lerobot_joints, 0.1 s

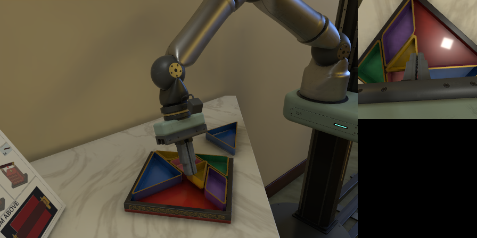R joints 22 53 23 77 5 52 -93, 669 -1 57, 5 37 -93, 99 -12 0, 2. Torso joints 493. Camera 1093 437 449, -61 -68 -40, -74 67 -1
{"j1.pos": 21.6, "j2.pos": 52.8, "j3.pos": 23.1, "j4.pos": 77.4, "j5.pos": 4.8, "j6.pos": 52.2, "j7.pos": -93.0, "grip.pos": 2, "t1.pos": 493.2}

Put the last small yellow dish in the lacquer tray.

{"j1.pos": 21.5, "j2.pos": 53.5, "j3.pos": 23.0, "j4.pos": 77.7, "j5.pos": 4.6, "j6.pos": 51.2, "j7.pos": -93.3, "grip.pos": 0, "t1.pos": 493.3}
